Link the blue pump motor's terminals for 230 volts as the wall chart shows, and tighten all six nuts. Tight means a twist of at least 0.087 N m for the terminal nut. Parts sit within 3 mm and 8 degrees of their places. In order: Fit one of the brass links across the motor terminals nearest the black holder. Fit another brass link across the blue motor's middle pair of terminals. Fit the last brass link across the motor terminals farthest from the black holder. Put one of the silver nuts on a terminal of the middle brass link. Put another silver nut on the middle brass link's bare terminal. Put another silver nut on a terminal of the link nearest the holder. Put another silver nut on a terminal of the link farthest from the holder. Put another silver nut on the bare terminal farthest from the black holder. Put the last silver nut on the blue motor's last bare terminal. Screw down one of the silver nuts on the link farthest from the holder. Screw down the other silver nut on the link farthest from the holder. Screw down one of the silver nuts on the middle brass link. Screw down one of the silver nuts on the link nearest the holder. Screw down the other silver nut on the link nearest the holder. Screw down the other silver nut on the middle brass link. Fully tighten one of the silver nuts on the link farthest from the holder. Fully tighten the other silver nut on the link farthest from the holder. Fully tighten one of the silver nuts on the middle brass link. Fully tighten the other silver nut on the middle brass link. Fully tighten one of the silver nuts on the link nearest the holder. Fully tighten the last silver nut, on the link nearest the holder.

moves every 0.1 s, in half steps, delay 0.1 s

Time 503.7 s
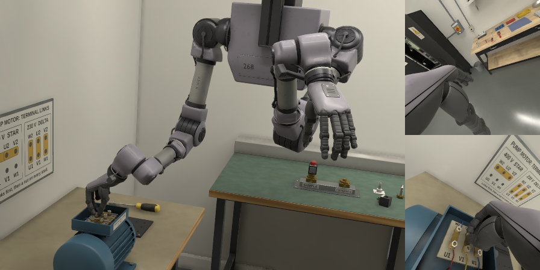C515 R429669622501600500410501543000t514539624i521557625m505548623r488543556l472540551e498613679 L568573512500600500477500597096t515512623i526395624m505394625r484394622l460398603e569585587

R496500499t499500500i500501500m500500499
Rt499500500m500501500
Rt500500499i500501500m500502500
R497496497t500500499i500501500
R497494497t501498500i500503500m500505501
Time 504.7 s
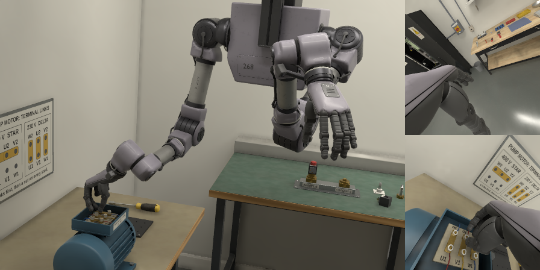C515 R428666624500600500410500543011t513533624i522562625m505555623r488543556l472540551e497613680 L567573512500600500477500597096t515512623i526395624m505394625r484394622l460398603e569585587

R488498532m500504502r500499505l501498506
R493500519r500499506l500499505
Rm500502501
Rr500499504l500500502
hold
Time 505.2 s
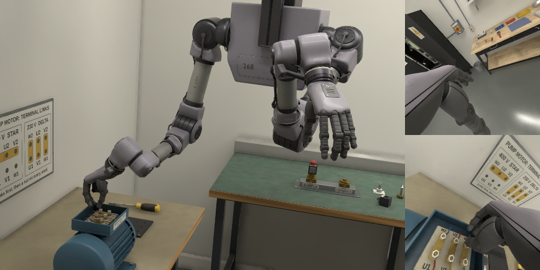C515 R426666629500600500410500543012t514533624i522561625m505560625r489540565l473538558e495612686 L568573512500600500477500597096t515512623i526395624m505394625r484394622l460398603e569585587

hold
R503500492500494500500
R507500486500488500500
R510500478500478500500
R512502474500466500500
R509502476500462500500
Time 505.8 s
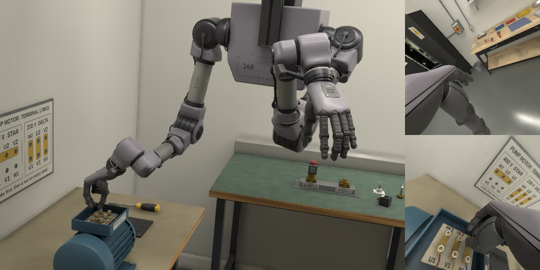C515 R427666626500600500406500534013t514533624i522561625m505561625r489540566l473538559e497612686 L568573512500600500477500597096t515512623i526395624m505394625r484394622l460398603e569585587

R507500481500464500500
R503500491499474502500
R501502498499484502500
R500506500500478500500
R500510500500470500500
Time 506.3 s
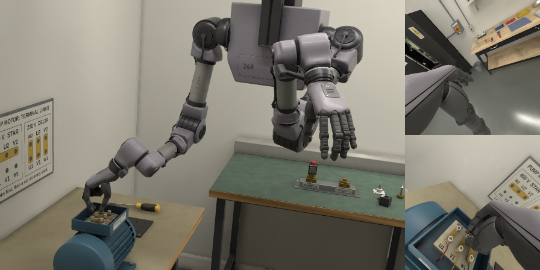C515 R429666622500600500400500507013t514533624i522561625m505561625r489540566l473538559e499612689 L568573512500600500477500597096t515512623i526395624m505394625r484394622l460398603e569585587

R501512503498474499500
R500512500498480499500i500498500m500499500
R500510500500488500500t501503500i500495500m500495500
R500508500
Rt501503501i500495500m500495500
